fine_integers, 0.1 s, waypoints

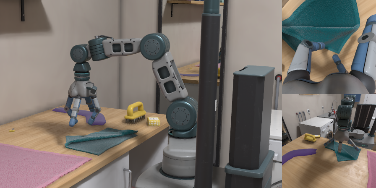R 509 -97 76, -1 -1 -100, 98 22 -1, 41, tips 0 -30 157, 124 0 138, 0 30 157, -124 0 138. Camera -420 1443 515, 40 -90 -18, -91 -41 2
50903,-9734,7576,-19620,-24473,170,4080,0,-2979,15746,12444,0,13774,0,3001,15733,-12444,0,13774

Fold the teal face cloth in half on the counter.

52989,-8091,7068,-21538,-22916,32,4088,0,-2984,15743,12384,0,13862,0,3024,15698,-12384,0,13861
